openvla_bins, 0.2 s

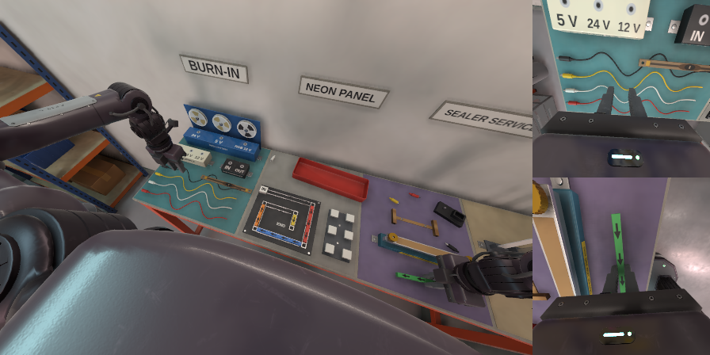R 497 314 540, 1 54 84, -21 82 -53, 11. L -335 -35 677, 0 54 84, 95 27 -17, 26. Base. Camera 1473, 0 -54 -84

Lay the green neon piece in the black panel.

121 110 108 128 120 116 19 128 128 128 128 128 128 60 128 128 128
